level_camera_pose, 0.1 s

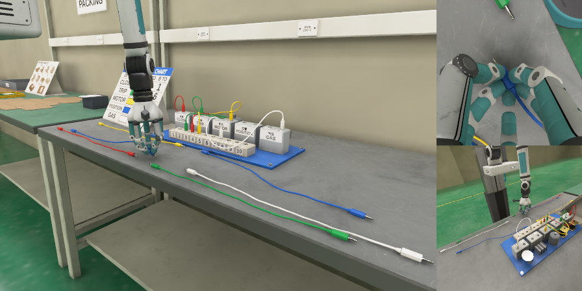R -213 272 850, 7 100 -5, -78 9 62, 14, tips 0 -22 144, 12 -4 147, 8 9 145, -7 8 145, -9 -4 147. Camera 302, 0 29 96, 100 -2 0
R447568462507600495422509562014t500500500i500500500m500500500r500500500l500500500

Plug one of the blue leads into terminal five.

R447562462507600495422509563013t500520488i466511471m480474474r519475474l533512471
